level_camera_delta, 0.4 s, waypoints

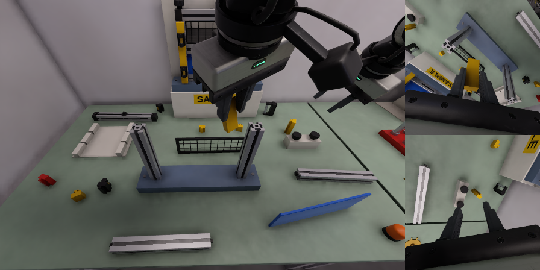R 340 234 366, 0 91 41, -52 -35 78, 41. L 49 157 221, 2 95 31, -86 18 -48, 25. Base. Head 0 45. Camera 478, 0 71 71, 100 0 0

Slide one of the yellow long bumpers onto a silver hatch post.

R500499500500500500500 L571504512511553524475 B500500500 E501499
